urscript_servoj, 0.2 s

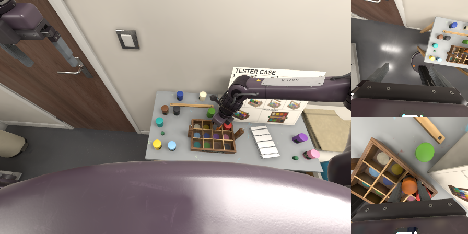R joints 85 44 -122 99 -56 -9 -78, 427 -226 59, -1 0 -100, 66 -75 0, 40. L joints -10 139 22 109 -77 47 129, 421 333 472, 0 0 -100, 0 -100 0, 110. Torso joints 886. Base. Head 0 62. Camera 121 0 727, 47 0 -89, 0 -100 0
servoj([1.4815, 0.7740, -2.1210, 1.7237, -0.9750, -0.1502, -1.3694]) # right
rq_move(162) # right
servoj([-0.1659, 2.4260, 0.3895, 1.8947, -1.3473, 0.8254, 2.2437]) # left
rq_move(0) # left
set_torso([0.886])
set_base([0.000, 0.000, 0.0000])
set_head([0.0000, 1.0825])

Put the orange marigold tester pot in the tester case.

servoj([1.4734, 0.7707, -2.1225, 1.7155, -0.9658, -0.1533, -1.3738]) # right
rq_move(253) # right
set_base([0.000, 0.000, 0.0002])
set_head([0.0015, 1.0813])
